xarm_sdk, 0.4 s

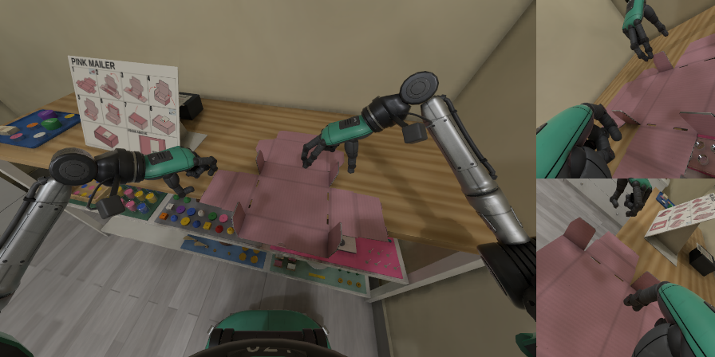R 470 -154 115, 0 1 -100, 22 98 1, 96, tips 15 -11 123, 23 103 125, 7 104 125, -10 40 66, -21 39 60. L 427 163 96, 21 -27 -94, -56 75 -34, 29, tips 16 -17 107, 16 -77 108, 7 -44 74, -10 -41 66, -21 -39 59. Base. Head 0 41. Camera 139 0 440, 66 0 -75, 0 -100 0
right.set_servo_cartesian([470.2, -154.1, 115.1, 179.4, -0.1, 167.2])
right.set_gripper_position(850)
right.move_thumb(15.1, -11.5, 123.1)
right.move_index(23.4, 102.6, 125.3)
right.move_middle(6.6, 104.2, 125.3)
right.move_ring(-9.6, 40.1, 65.8)
right.move_little(-21.5, 39.5, 59.8)
left.set_servo_cartesian([426.7, 162.6, 96.4, -159.8, 0.5, -143.3])
left.set_gripper_position(254)
left.move_thumb(15.7, -16.7, 106.6)
left.move_index(16.0, -77.3, 107.5)
left.move_middle(6.5, -43.6, 74.1)
left.move_ring(-9.7, -40.5, 66.1)
left.move_little(-21.4, -38.9, 59.2)
base.move(0.0, 0.0, 0.0)
head.move(0.1, 41.2)

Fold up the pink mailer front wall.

right.set_servo_cartesian([468.0, -131.5, 70.5, 179.4, -0.1, 167.2])
right.set_gripper_position(613)
right.move_thumb(15.2, 7.7, 124.4)
right.move_index(23.6, 92.1, 125.1)
right.move_middle(6.5, 87.3, 125.3)
right.move_ring(-9.6, 40.3, 65.4)
right.move_little(-21.3, 39.5, 59.9)
left.set_servo_cartesian([424.2, 161.7, 35.3, -159.8, 0.5, -143.3])
left.set_gripper_position(256)
left.move_thumb(15.4, -16.4, 106.6)
left.move_index(15.7, -77.4, 107.6)
left.move_middle(6.5, -43.6, 74.2)
left.move_ring(-9.7, -40.5, 66.2)
left.move_little(-21.2, -38.9, 59.2)
base.move(0.0, -0.1, 0.0)
head.move(-0.1, 41.2)
